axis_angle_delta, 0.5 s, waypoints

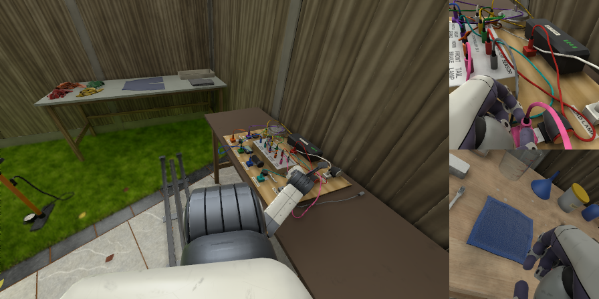R 391 -472 1064, 0 0 -100, 100 0 0, 6, tips 18 32 106, 18 62 108, 7 44 74, -10 40 66, -22 39 59. L 486 621 843, 67 15 -72, 17 -98 -4, 1, tips 20 -35 107, 18 -58 108, 6 -45 63, -10 -43 56, -22 -41 51. Base. Head 85 36. Camera 56 86 1431, 7 81 -59, 100 -9 0

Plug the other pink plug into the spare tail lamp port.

right position: 0.1 0.1 0.0; rotation: -0.55 0.83 -0.04 0.1; gripper: 0.7; thumb: 0.0 0.0 0.0; index: 0.0 0.0 0.0; middle: 0.0 0.0 0.0; ring: 0.0 0.0 0.0; little: 0.0 0.0 0.0
left position: 0.1 -0.1 -0.6; rotation: 0.00 0.02 -1.00 13.3; gripper: 0.1; thumb: 0.2 -2.8 -2.2; index: 0.7 2.7 -2.2; middle: 0.0 0.1 0.0; ring: 0.0 0.0 0.0; little: 0.0 0.0 0.0
base: 0.0 0.0 0.0
